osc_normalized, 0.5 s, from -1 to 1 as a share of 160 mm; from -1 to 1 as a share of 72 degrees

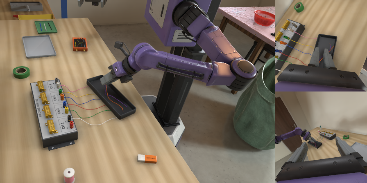R 445 -46 225, 32 94 -7, 93 -33 -15, 94. L 430 328 61, 52 -36 -77, -82 -46 -34, 17. Camera 605 1040 630, -32 -71 -63, -95 28 16

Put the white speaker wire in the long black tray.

[0.000, 0.000, 0.000, 0.000, 0.000, 0.000, -1.00, 0.181, 0.301, 0.059, -0.068, 0.045, 0.262, 0.63]
